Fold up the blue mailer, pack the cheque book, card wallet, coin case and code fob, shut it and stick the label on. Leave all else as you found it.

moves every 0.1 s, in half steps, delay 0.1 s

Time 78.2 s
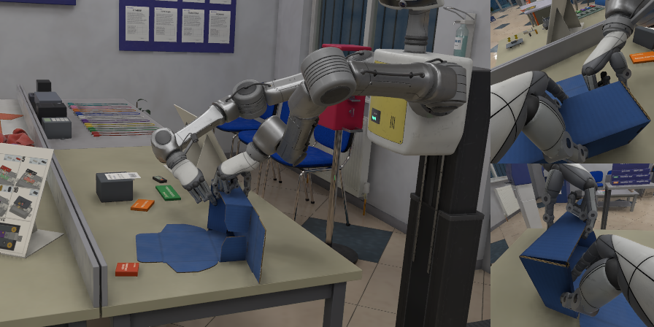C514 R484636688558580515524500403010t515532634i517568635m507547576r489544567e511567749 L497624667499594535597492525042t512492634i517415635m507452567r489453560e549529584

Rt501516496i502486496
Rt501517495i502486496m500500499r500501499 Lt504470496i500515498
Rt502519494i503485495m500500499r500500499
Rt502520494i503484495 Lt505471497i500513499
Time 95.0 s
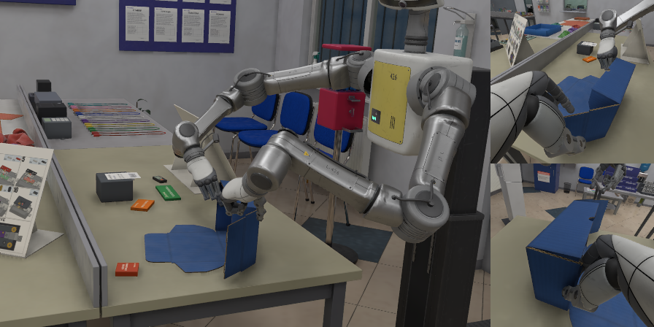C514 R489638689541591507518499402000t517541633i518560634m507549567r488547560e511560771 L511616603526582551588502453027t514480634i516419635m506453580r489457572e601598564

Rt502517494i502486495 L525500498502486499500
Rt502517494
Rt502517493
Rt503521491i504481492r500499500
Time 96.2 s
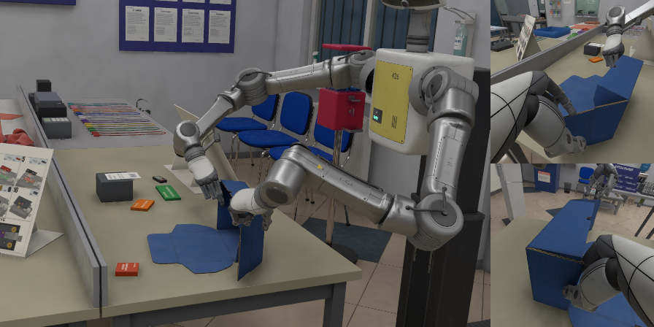C514 R490637689540591507518499402000t517542632i518560634m507549567r488546560e511560770 L512623605520581555591506459021t514480634i519432631m506453580r489457572e609604565

Rt506536479 L472564538510496484500i495479508
Rt506536479 L469560541506506486500i494469511
Rt504532483i506469483 L459516536503518497500i498490501
Rt504530485i506472485 L469498529498522501500i500501499
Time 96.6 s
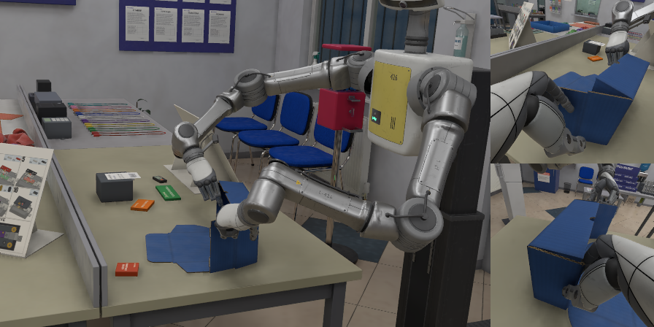C514 R489638689541591507518499402000t517542632i518560634m507549567r488546560e511560770 L506633612526575561591502459028t514479634i515417637m506453580r489457572e602608572

Rt505533482i507468482 L479498526498520501500i501504499
Rt504529486i505473486r500501500 L488498514498512501500
Rt503521491i504480491m500500499r500501499 Li501502500
Rt502516494i502486494
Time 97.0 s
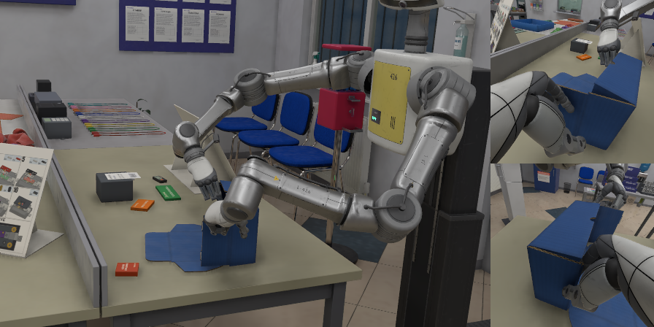C514 R489638690541591507518499402000t517541633i518560634m507549567r488547560e511560771 L500633616534576556584502446027t514479634i516419635m506453580r489457572e591604575

Rt502516494
Rt502517493m500500501
hold
R507496502498502501500 L507496502501500504500
R518492505497506505500t502516494r500499501 L518492503506502511500
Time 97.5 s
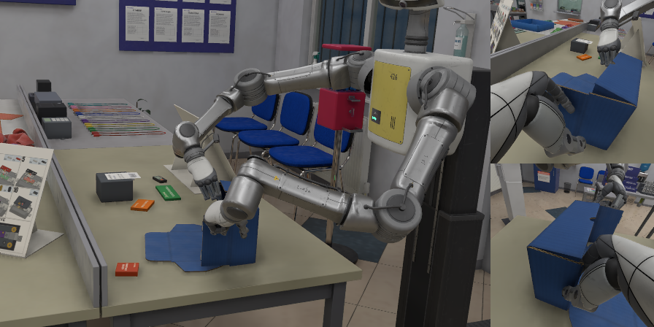C514 R489638689541591507518499402000t517541633i517560634m507549567r488547559e511560771 L500633616534576556584502446027t514479634i517420636m506453580r489457572e591604575

R532488507499510509500 L533486504510504518500
R545484509497512511500 L547482508512506525500
R551484509495512512500t502518493i503484494 L553482508514508531500i499500500
R551484509494506513500t503523490i504479491 L555486508513510534500
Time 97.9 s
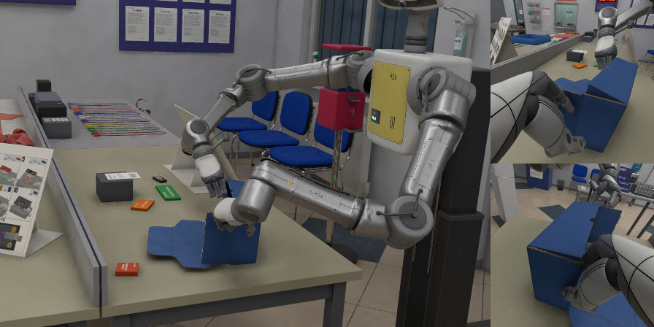C514 R494637690537593504513499401000t517541633i517560634m507549567r488546560e513556780 L504631617527576559583513445026t514479634i517420636m506453580r489457572e600608574

R549486509494500514500t504527487i505475488 L553492508512510532500
R547492510495498512500t504531485i506471485 L554498510512512532500i500499500
R549498507495498510500t505534482i507468482 L554502512510514532500
R551502509496498508500t506537479i508465479 L552506513508516531500
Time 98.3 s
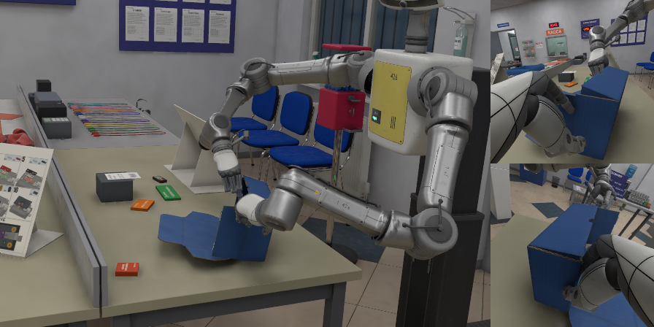C514 R505634692526597498510496401000t517541633i518560635m507549567r488546560e517552789 L517629619511575565570541442026t514479634i516420635m506453580r489457572e613615575

R549506509496498508500t506537479 L552510513508516531500
R547510508497498509500t505537479 L552514513506518532500
R547514508497496509500t505536480 L550518513503518530500
R547520508497496509500t505536480 L547520514503518530500
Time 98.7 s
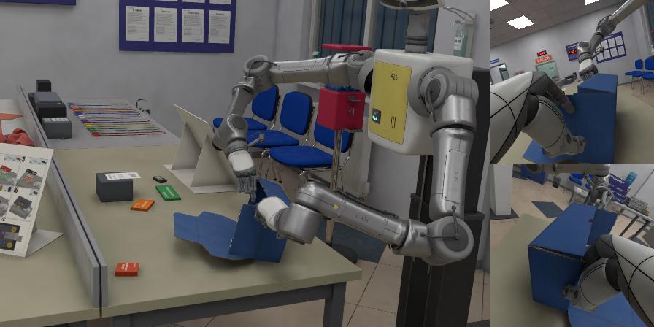C514 R515635694519598496511494401000t517542632i518560634m507549567r488546560e519550794 L528631621500573568551559437026t514479634i516420635m506453580r489457572e623620579

R545526509497498509500t505536480 L542524514502520531500
R545540511497496511500t504535480i508463477 L540530512497520530500i500498500
R546552513500496513500t504535481 L536532514496518527500
R542554512500496513500t504534481 L527526512497516522500
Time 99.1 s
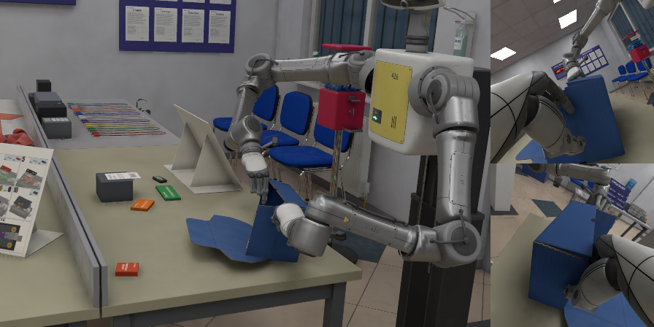C514 R523637694511599493514491401000t518543632i517561634m507549567r488546560e520549797 L537636624492572569526568432026t514479634i516420635m506453580r489457572e629623583

R532548509499496511500t504533482 L520518508497512516500
R521542508t504534482 L509508503498506507500
Rt504534481 L503502501
Rt504534481
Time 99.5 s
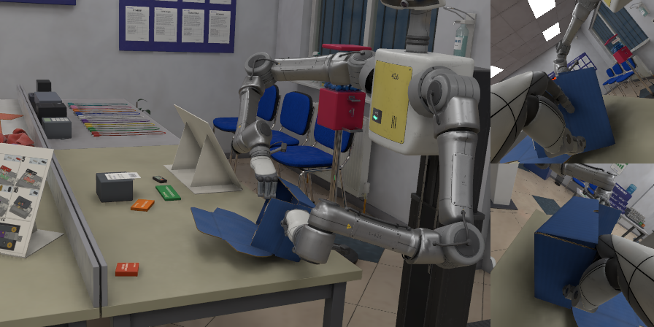C514 R527640695505599491515490402000t517543632i518560634m507550566r488546560e520548796 L541640626489572569512570429027t514479634i516419635m506453580r489457572e631624585

Rt504534481
Rt504534481 Li500499500
Rt504534482
Rt504534482 L498498501
Rt504534482
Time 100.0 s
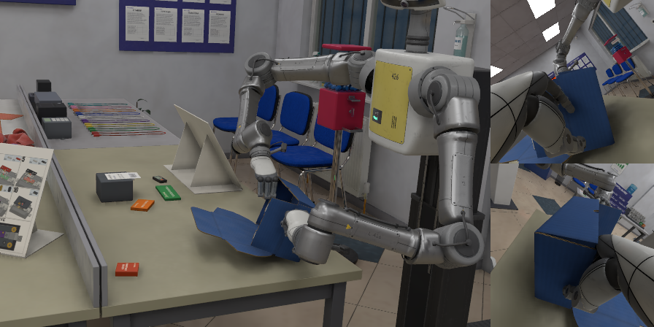C514 R527640695505599491515491402000t517543631i518560634m507550566r488546560e520548796 L541640626489572569512570429027t514479634i517419635m506453580r489457572e631624585

Rt504534482
Rt504534482 Li499499501
Rt504534482
Rt504534482
R511528507t504534482 Li499499500
R509518503501500502500t504534482
